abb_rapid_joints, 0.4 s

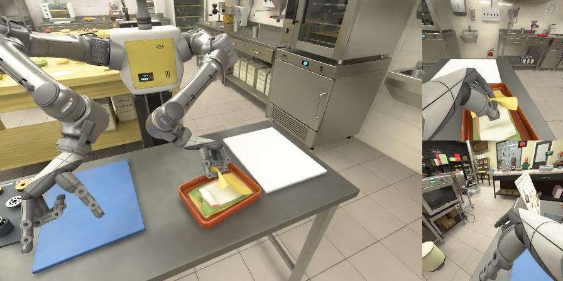R joints 99 54 -105 72 -120 64 -35, 839 -333 174, 62 13 -77, 19 -98 -1, 74, tips 9 -10 133, 17 112 134, 7 47 80, -11 44 71. L joints 97 15 -99 55 -113 98 -8, 750 44 90, 58 11 -81, 18 -98 0, 0, tips 18 -41 123, 19 -59 124, 7 -48 69, -11 -46 62. Torso joints 690. Base. Camera 1183 -170 550, -76 33 -57, 40 91 -1
T_ROB_R: MoveAbsJ [99.1,54.4,-104.8,72.1,-120.3,64.0,-35.5], vmax, fine, tool0;
T_ROB_R: g_MoveTo 73.8;
T_ROB_R: Set_thumb [8.8,-10.2,132.7];
T_ROB_R: Set_index [16.8,112.4,134.2];
T_ROB_R: Set_middle [6.5,47.3,80.4];
T_ROB_R: Set_ring [-10.7,43.6,71.2];
T_ROB_L: MoveAbsJ [97.3,14.9,-98.7,55.1,-112.8,97.8,-8.3], vmax, fine, tool0;
T_ROB_L: g_MoveTo 0.0;
T_ROB_L: Set_thumb [18.1,-41.2,122.6];
T_ROB_L: Set_index [19.4,-59.0,123.8];
T_ROB_L: Set_middle [7.2,-47.8,69.3];
T_ROB_L: Set_ring [-11.2,-45.6,61.6];
Set_torso [689.6];
Set_base [0.0,0.0,0.0];

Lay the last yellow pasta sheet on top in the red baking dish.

T_ROB_R: MoveAbsJ [99.1,54.4,-104.8,72.1,-120.3,64.0,-35.4], vmax, fine, tool0;
T_ROB_R: g_MoveTo 73.7;
T_ROB_R: Set_thumb [8.6,-10.2,132.7];
T_ROB_R: Set_index [16.9,111.8,134.7];
T_ROB_R: Set_middle [7.0,47.4,79.7];
T_ROB_R: Set_ring [-10.7,43.6,70.8];
T_ROB_L: MoveAbsJ [95.7,9.3,-98.8,47.6,-113.7,96.5,-9.8], vmax, fine, tool0;
T_ROB_L: Set_thumb [19.1,-47.2,120.7];
T_ROB_L: Set_index [20.4,-53.0,120.9];
T_ROB_L: Set_middle [7.1,-48.0,69.5];
T_ROB_L: Set_ring [-11.2,-45.7,60.8];
Set_base [-0.1,-0.1,0.0];
